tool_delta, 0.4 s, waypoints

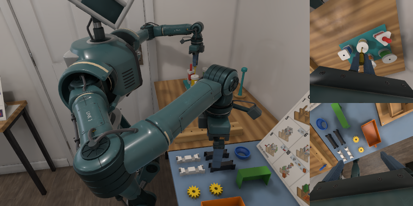R 134 415 410, 0 100 0, -11 0 -99, 110. L 213 464 1159, -3 100 -3, 52 4 85, 13. Base. Camera 660, -4 53 85, 100 7 0

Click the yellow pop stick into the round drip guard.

R500500500 L500500504500500500487 B500500500
